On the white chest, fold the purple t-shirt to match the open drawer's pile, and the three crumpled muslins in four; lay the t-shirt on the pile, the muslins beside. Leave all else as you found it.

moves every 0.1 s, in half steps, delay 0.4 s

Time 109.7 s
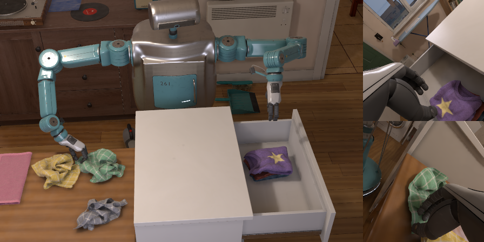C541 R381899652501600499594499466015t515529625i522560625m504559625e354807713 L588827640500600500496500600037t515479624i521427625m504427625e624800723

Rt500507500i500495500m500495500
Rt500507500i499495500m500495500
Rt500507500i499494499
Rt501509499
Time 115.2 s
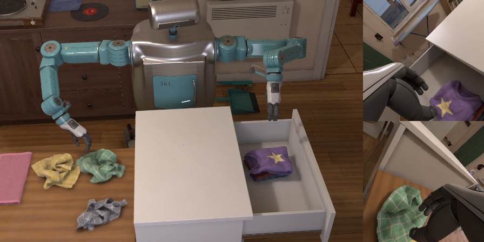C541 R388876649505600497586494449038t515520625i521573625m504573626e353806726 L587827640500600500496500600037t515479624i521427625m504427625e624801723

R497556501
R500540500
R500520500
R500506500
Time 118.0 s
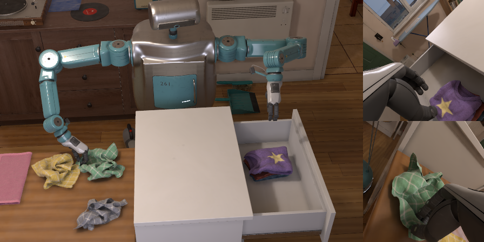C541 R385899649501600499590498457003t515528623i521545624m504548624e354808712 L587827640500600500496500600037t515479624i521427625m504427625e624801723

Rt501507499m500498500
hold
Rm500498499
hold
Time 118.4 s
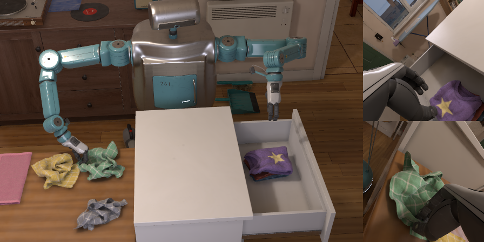C541 R385899649502600499590498457000t515531623i520545624m504546624e354808712 L587827640500600500496500600037t515479624i521427625m504427625e624801723

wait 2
R506492501499502497500
R512476499
R516454494499506497500
R520438494499508497500t500506498
R522432495499508497500
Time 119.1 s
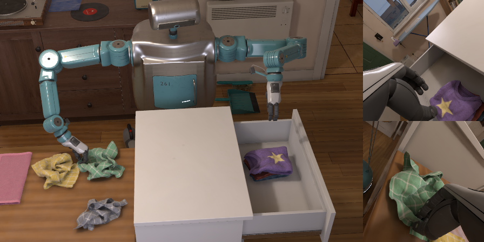C541 R385899650502600499590498457000t515532624i521545624m504545624e354808712 L587827640500600500496500600037t515479624i521427625m504427625e624801723

R520432494497508497500
R521434492497510497500m500499500
R521436492498512495500
R521434492496512494500
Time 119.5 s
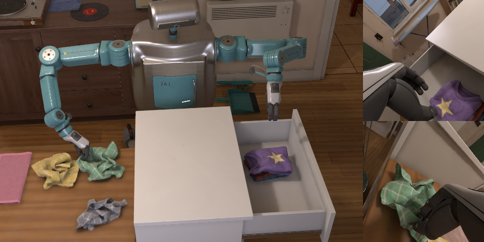C541 R388889648503600498588496453000t515533624i521546624m504545624e353807717 L587827640500600500496500600037t515479624i521427625m504427625e624801723

R521434492496512494500
R521434492496512494500
R520436489496514494500
R520436489496514494500
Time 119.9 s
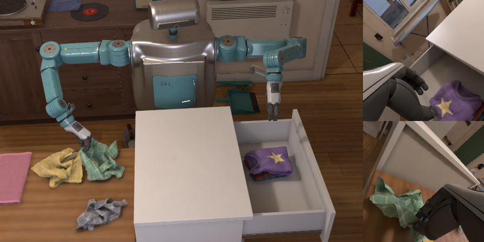C541 R393875647506600496584493446000t515532623i521545624m504544624e353805724 L587827640500600500496500600037t515479624i521427625m504427625e624801723

R520436489496512494500
R520434489496512494500
R519434487495514496500e499502506
R519434487495514496500e499504502
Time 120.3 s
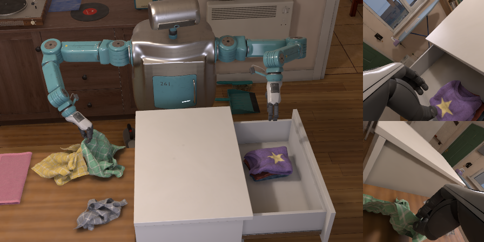C541 R397861645509599492578488439000t515532623i521545624m504544624e353804728 L587827640500600500496500600037t515479624i521427625m504427625e624801723

R519436487496512494500e499500497
R516448489496510494500e500502491
R512464492497508497500e501500494
R506482496
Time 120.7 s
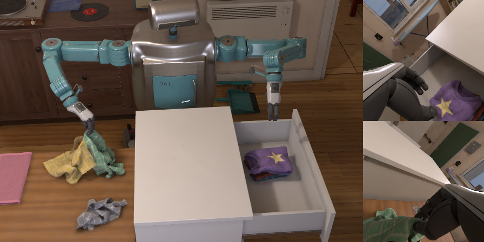C541 R402847642512599488571483432000t515532623i521545624m504544624e353804730 L587827640500600500496500600037t515479624i521427625m504427625e624801723

R503494499
hold
hold
hold
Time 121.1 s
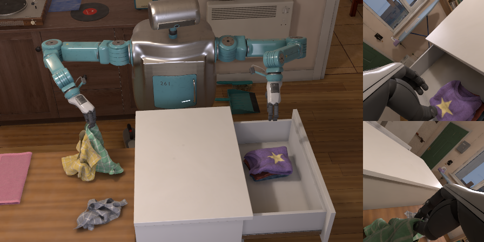C541 R405837640514598485566480428000t515532623i521545624m504544624e353804729 L587827640500600500496500600037t515479624i521427625m504427625e624800723

hold
hold
hold
hold
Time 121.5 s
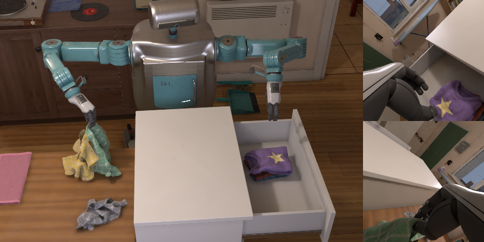C541 R405837640514598485566479428000t515532623i521545624m504544624e353804728 L587827640500600500496500600037t515479624i521427625m504427625e624800723

hold
hold
hold
hold
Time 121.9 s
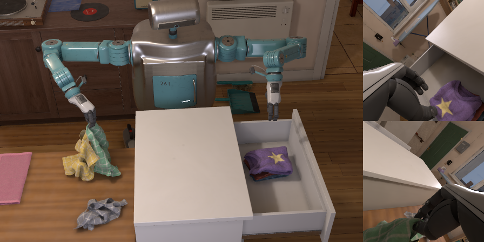C541 R405837640514598485566479428000t515532623i521545624m504544624e353804728 L587827640500600500496500600037t515479624i521427625m504427625e624800723

hold
hold
hold
hold
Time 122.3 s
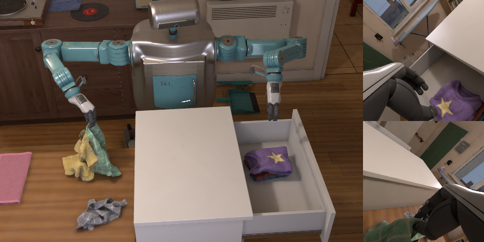C541 R405837640514598485566479428000t515532623i521545624m504544624e353804728 L587827640500600500496500600037t515479624i521427625m504427625e624800723

hold
hold
hold
hold
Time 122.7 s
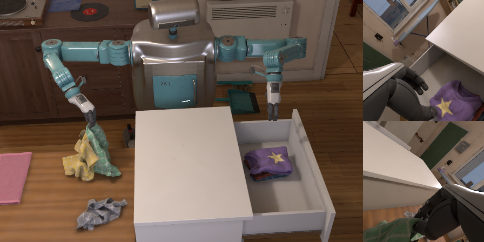C541 R405837640514598485566479428000t515532623i521545624m504544624e353804728 L587827640500600500496500600037t515479624i521427625m504427625e624800723

hold
hold
hold
hold
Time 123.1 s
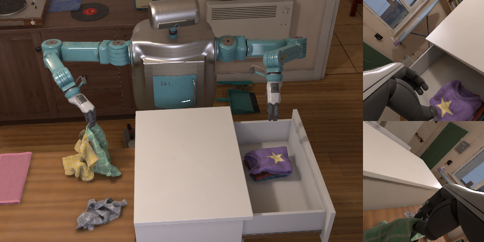C541 R405837640514598485566479428000t515532623i521545624m504544624e353804728 L587827640500600500496500600037t515479624i521427625m504427625e624800723

hold
R501484494498504499500
R499466487495508496500
R500446480494512495500
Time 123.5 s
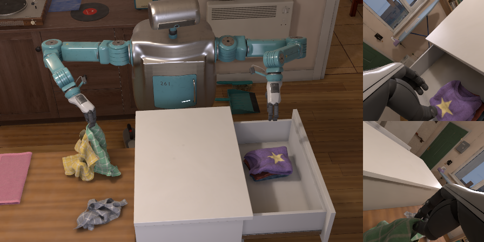C541 R405837640514598485566479428000t515532623i521545624m504544624e353804728 L587827640500600500496500600037t515479624i521427625m504427625e624800723

R502432477492516494500
R501424472490518493500
R501422472490518493500
R501422472490518493500
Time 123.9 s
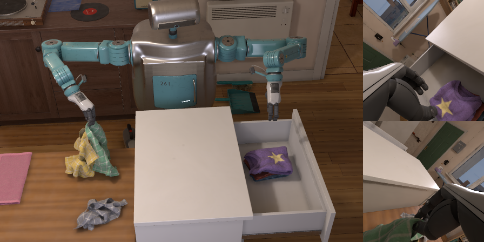C541 R405832638515597482563477426000t515532623i521545624m504544624e353804728 L587827640500600500496500600037t515479624i521427625m504427625e624800723

R501426474490516493500
R502440477492514494500
R501456483493510497500
R500476491496506498500
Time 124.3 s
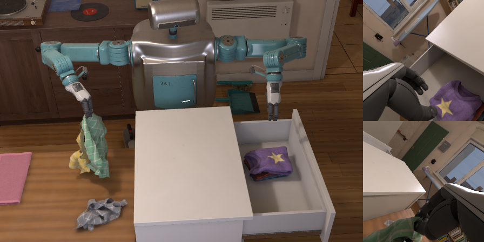C541 R405816632517595474552469420000t515532623i521545624m504544624e353802724 L587827640500600500496500600037t515479624i521427625m504427625e624800723

hold
hold
hold
hold
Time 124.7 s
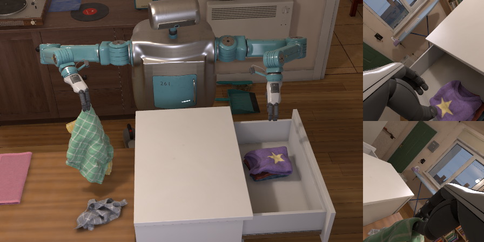C541 R405805627517593467543463418000t515532623i521545624m504544624e353801719 L587827640500600500496500600037t515479624i521427625m504427625e624800723

hold
hold
hold
hold
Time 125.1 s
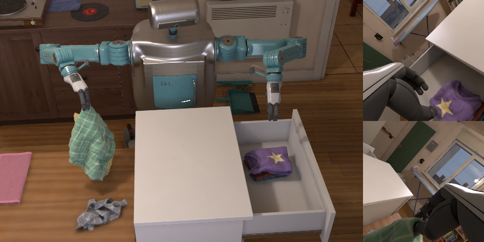C541 R405804627517593467543463418000t515532623i521545624m504544624e353801718 L587827640500600500496500600037t515479624i521427625m504427625e624800723

hold
hold
hold
R500568500
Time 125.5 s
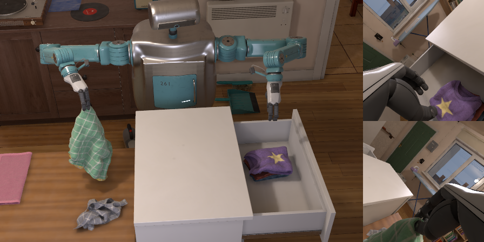C541 R405805627517593467543463418000t515532623i521545624m504544624e353801718 L587827640500600500496500600037t515479624i521427625m504427625e624800723

R500606500
R500484500
R501334498
R504342502
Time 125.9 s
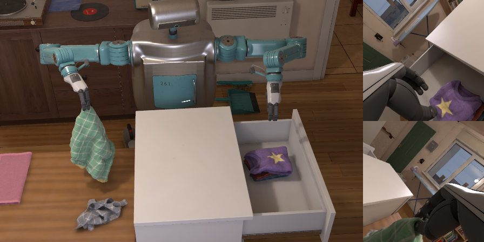C541 R405805627517593467543462418000t515532623i521545624m504544624e353801718 L587827640500600500496500600037t515479624i521427625m504427625e624800723

R503452503
R496606498e493522550
R497684501e493532584
R499548502e498512525
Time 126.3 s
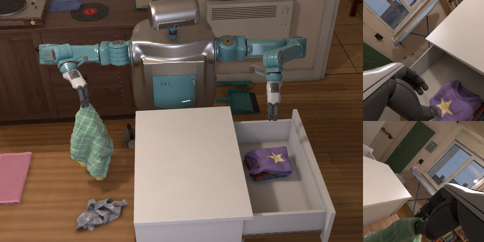C541 R405795627517593466543462418000t515532623i521545624m504544624e353800716 L587827640500600500496500600037t515479624i521427625m504427625e624800723

R501364503
R503348503
R503438503
R500510500
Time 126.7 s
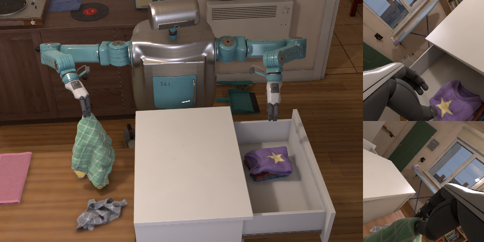C541 R405815627517593468543464417000t515532623i521545624m504544624e353802721 L587827640500600500496500600037t515479624i521427625m504427625e624801723

R500534500
R500528500
R500512500
hold
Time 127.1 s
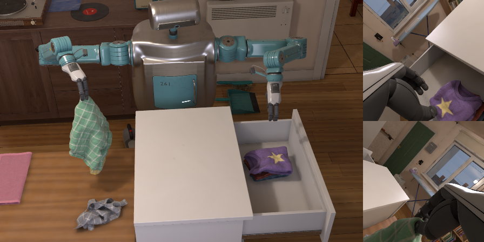C541 R405792627517593467543463418000t515532623i521545624m504544624e354798712 L587827640500600500496500600037t515479624i521427625m504427625e625801723

hold
hold
hold
hold
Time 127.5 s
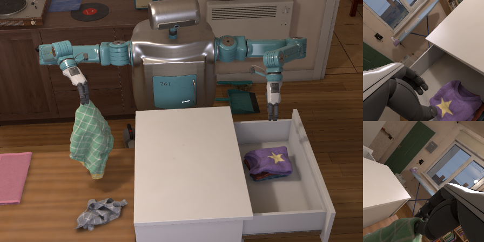C541 R405797627517593467543463418000t515532623i521545624m504544624e353799714 L587827640500600500496500600037t515479624i521427625m504427625e624801723

hold
hold
hold
hold
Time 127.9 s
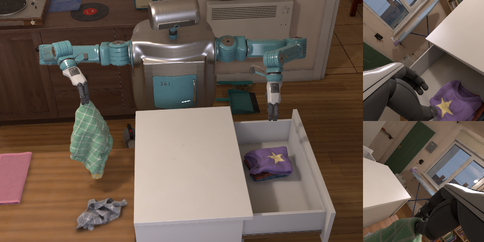C541 R405797627517593467543463418000t515532623i521545624m504544624e353799714 L587827640500600500496500600037t515479624i521427625m504427625e624801723

hold
hold
hold
hold
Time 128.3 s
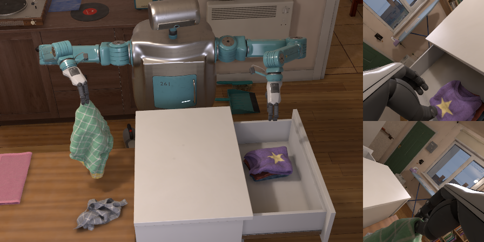C541 R405797627517593467543463418000t515532623i521545624m504544624e353799714 L587827640500600500496500600037t515479624i521427625m504427625e624801723

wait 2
R498422499
R498378499
R503516499
R501678498
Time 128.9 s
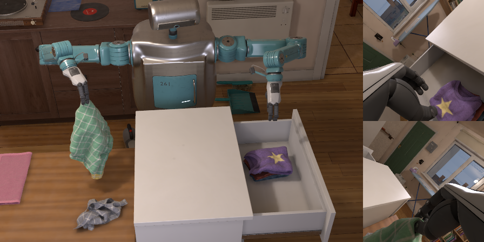C541 R405797627517593467543463418000t515532623i521545624m504544624e353799714 L587827640500600500496500600037t515479624i521427625m504427625e624801723

R496574505
R498356504e515462421
R505314502e522446396
R506418505e514470454
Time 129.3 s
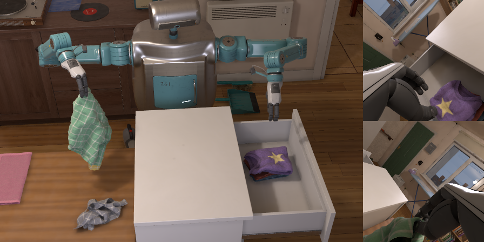C541 R406794627517593467543463417000t515532623i521545624m504544624e354797709 L588827640500600500496500600037t515479624i521427625m504427625e624801723

R496590500
R494722495
R499622502
R502390505
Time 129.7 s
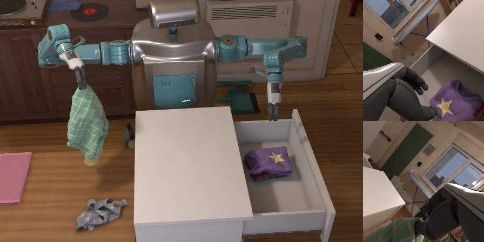C541 R406777627517593467543463418000t515532623i521545624m504544624e355794704 L588827640500600500496500600037t515479624i521427625m504427625e624800723

R505306502e522446392
R505392502e517460442
R497554501
R495706498
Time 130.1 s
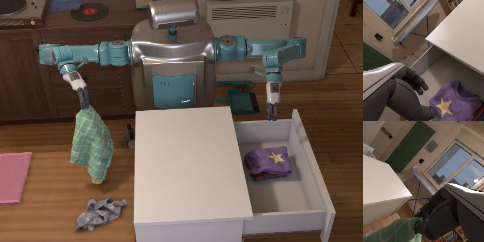C541 R405798627517593467542463418000t515532623i521545624m504544624e353800717 L587826640501600500496500600037t515479624i521427625m504427625e624801723

R497660501
R500442504
R504306502
R507360503
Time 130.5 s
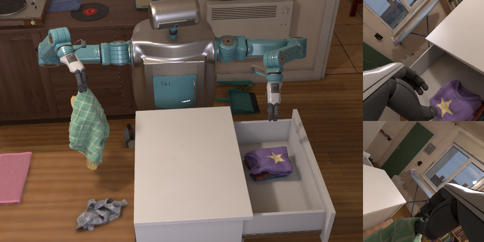C541 R405782627517593467543463418000t515532623i521545624m504544624e355795706 L588827640500600500496500600037t515479624i521427625m504427625e624800723

R501454503
hold
hold
R503500499
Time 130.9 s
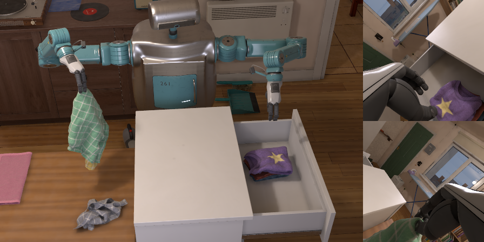C541 R406779627518593467543462418000t515532623i521545624m504544624e355796706 L588827640500600500496500600037t515479624i521427625m504427625e624800723

hold
hold
hold
hold
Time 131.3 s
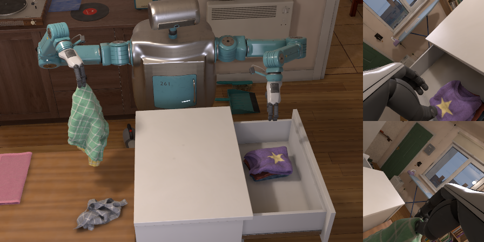C541 R405777627517593467543463418000t515532623i521545624m504544624e356793702 L587827640500600500496500600037t515479624i521427625m504427625e624800723

hold
hold
hold
hold
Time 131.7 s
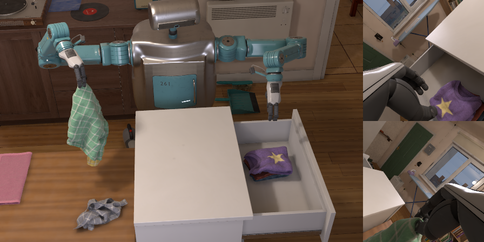C541 R405777627517593467543463418000t515532623i521545624m504544624e356793702 L587827640500600500496500600037t515479624i521427625m504427625e624800723

hold
hold
R501490498498502499500 L496494500499500506500t500502500i500498500m500498500
R501478498496504498500 L490488498499500513500
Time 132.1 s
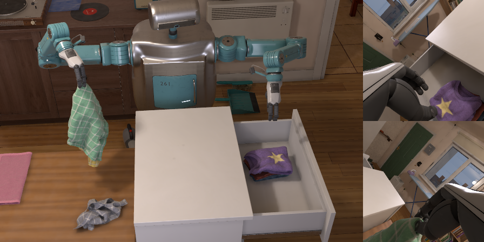C541 R405777627517593467543463418000t515532623i521545624m504544624e356793702 L587827640500600500496500600037t515479624i521427625m504427625e624800723

R503464497493506497500e505484494 L484482497500500520500
R507456494491506496500 L478478495500500524500
R511450494491506496500 L476476496499500526500
R516452494490508498500 L476478496499500528500
